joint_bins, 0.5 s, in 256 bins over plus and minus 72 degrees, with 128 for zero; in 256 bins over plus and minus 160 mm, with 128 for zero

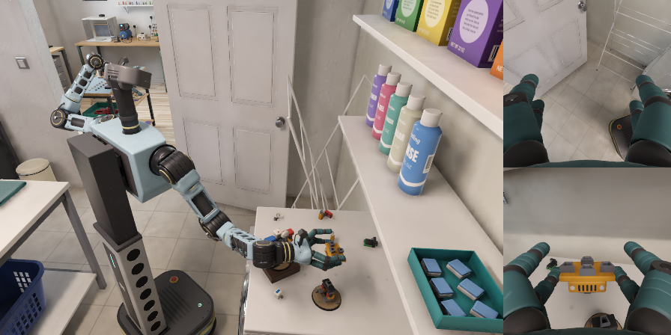R joints 16 18 95 99 56 -71 32, 257 -761 215, 80 -60 -8, -60 -80 -6, 88, tips 19 -52 131, 19 52 131, -19 40 133, -19 -40 133. L joints 103 116 -48 121 -60 90 -93, 318 416 457, 71 -22 -66, -32 -95 -2, 112, tips 19 66 131, 19 -66 131, -19 -66 131, -19 66 131. Torso joints 735. Base. Camera -407 -1055 958, 61 58 -54, 69 -73 -1

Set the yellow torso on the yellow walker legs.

123 136 140 89 152 119 89 202 128 128 128 128 128 128 128 128 128 128 128 128 128 128 128 128 128 128 128 255 128 128 128 128 128 128 128 128 128 128 128 128 128 128 128 128
